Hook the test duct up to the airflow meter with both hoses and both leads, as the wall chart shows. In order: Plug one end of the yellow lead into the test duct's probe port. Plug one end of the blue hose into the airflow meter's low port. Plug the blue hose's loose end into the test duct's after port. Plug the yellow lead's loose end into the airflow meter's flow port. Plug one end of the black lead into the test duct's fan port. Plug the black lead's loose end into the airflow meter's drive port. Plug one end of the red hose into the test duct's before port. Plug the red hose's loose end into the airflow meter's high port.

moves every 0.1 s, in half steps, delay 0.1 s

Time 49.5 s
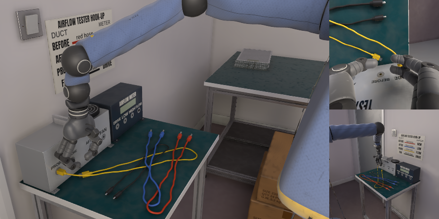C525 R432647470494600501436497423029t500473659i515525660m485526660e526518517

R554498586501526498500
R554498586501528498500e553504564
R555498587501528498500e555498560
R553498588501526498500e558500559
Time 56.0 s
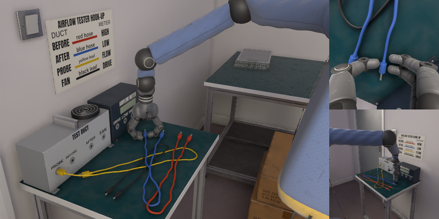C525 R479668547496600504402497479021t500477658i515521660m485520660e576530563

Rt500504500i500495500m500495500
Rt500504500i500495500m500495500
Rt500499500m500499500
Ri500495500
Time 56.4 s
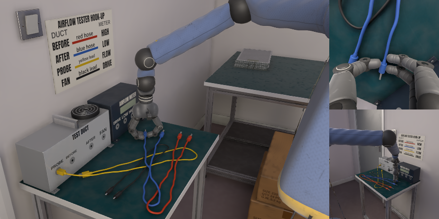C525 R479668547496600504402497479011t500481659i515514660m485515661e576530563

Ri500495500
Ri500495500
Ri500495500
Ri500494500
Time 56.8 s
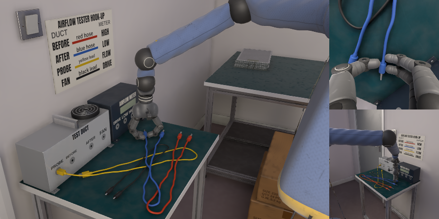C525 R479668547496600504402497479011t500479659i515510661m485515660e576530563

Ri500494499
Rt500503499i500499499m500499499
Rt500508497i500496497m500494498
Rt500514493i500492494m500490495
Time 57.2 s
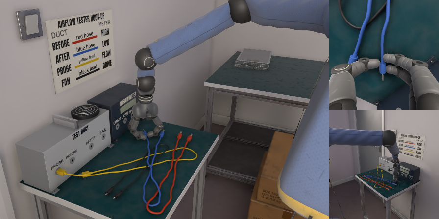C525 R479668547496600504402497479010t500478659i515507661m485515661e576530563

Rt500516492i500488493m500488494
Rm500487493
hold
hold
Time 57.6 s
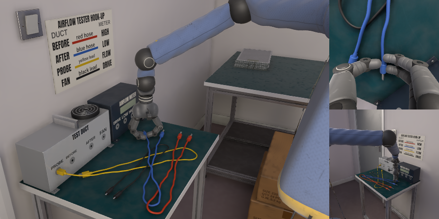C525 R479668547496600504402497479006t500482658i515506660m485514660e576530563

Rt500512494i500491495m500489495
Rt500510495i500492495m500490495
hold
Rm500490495
R502494496
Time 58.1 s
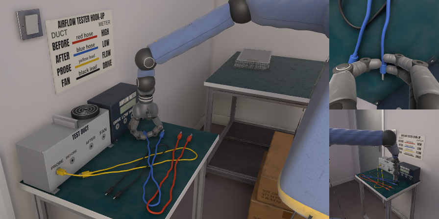C525 R479668547496600504402497479006t500482658i515506660m485515661e576530563

R501484498500498500500
R498472499500490500500
R498466499500472500500
R498464499500458500500
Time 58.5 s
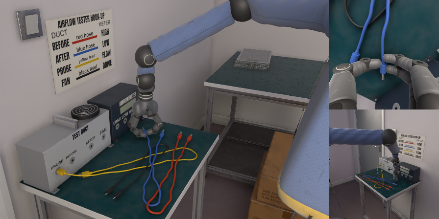C525 R479664548496600504404497473006t500482658i515506660m485515661e577529563

R497466501500448500500t500512494i500491494m500489494e495458497
R496470503500444500500t500513493i500490494m500488494
R493472501500442500500t500514492i500488493m500487493
R495480502498444499500
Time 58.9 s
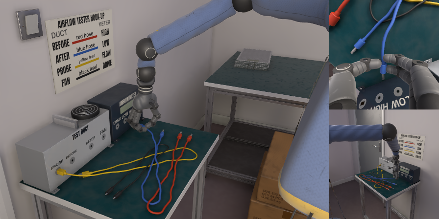C525 R478658548494600502422497438006t500482658i515506660m485515661e577520563

R486482506498448499500
R480490508500454500500t500513494i500490494m500488494e477484484
R480494508500468500500t500511495i500491495m500489495
R486494506500482500500t500510495m500490495
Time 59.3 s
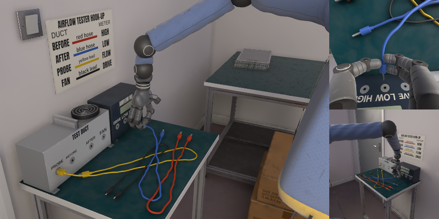C525 R475656550494600500450497414006t500482658i515506661m485515661e574515561

R492494503t500511495
R498498499502498501500m500489495
hold
hold
